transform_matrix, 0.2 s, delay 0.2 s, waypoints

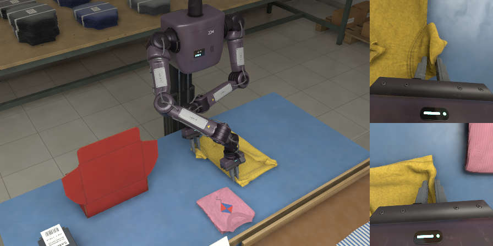R 584 -142 15, 21 6 -98, 0 -100 -6, 14. L 317 -176 19, 37 -7 -93, 0 -100 7, 19. Base. Camera 1587 -1091 1350, -67 45 -60, 56 83 -1
right matrix: 0.979 -0.004 0.206 0.584 -0.016 -0.998 0.058 -0.142 0.206 -0.060 -0.977 0.015; gripper: 0.014
left matrix: 0.928 -0.004 0.373 0.317 0.022 -0.998 -0.066 -0.176 0.373 0.069 -0.925 0.019; gripper: 0.019
base: 0.000 0.000 0.000

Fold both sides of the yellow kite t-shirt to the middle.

right matrix: 0.977 -0.005 0.215 0.583 -0.015 -0.999 0.046 -0.140 0.215 -0.048 -0.975 0.014; gripper: 0.010
left matrix: 0.927 -0.003 0.375 0.316 0.023 -0.998 -0.064 -0.174 0.374 0.068 -0.925 0.019; gripper: 0.012
